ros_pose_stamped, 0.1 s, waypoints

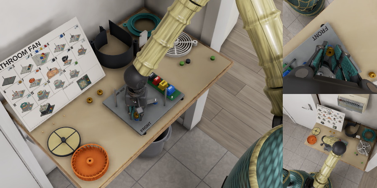R 608 -190 918, 0 1 -100, 92 38 0, 23. Base. Camera 242 423 2008, 29 -52 -80, -87 -49 0
pose: {position: {x: 0.6080, y: -0.1904, z: 0.9178}, orientation: {x: -0.556, y: -0.831, z: -0.003, w: 0.003}}
gripper: {position: 0.0225}
base: {forward: 0.0000, left: 0.0000, turn_left: 0.000}

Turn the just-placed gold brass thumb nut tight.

pose: {position: {x: 0.6068, y: -0.1893, z: 0.9176}, orientation: {x: -0.802, y: -0.597, z: -0.003, w: 0.001}}
gripper: {position: 0.0000}
base: {forward: 0.0000, left: 0.0000, turn_left: -0.001}
